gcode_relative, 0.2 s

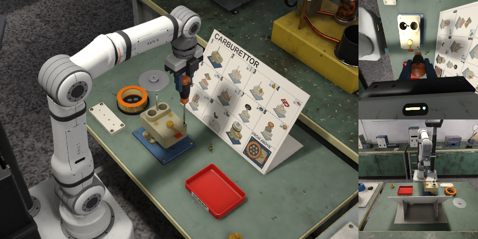R 459 46 278, -1 -1 -100, 99 14 -1, 31. Base. Camera -184 -829 1292, 40 55 -73, 81 -58 0

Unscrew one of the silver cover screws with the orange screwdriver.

G91 G1 X-1.7 Y0.2 Z0.1 A0.2 B0.0 C24.5 S0.0
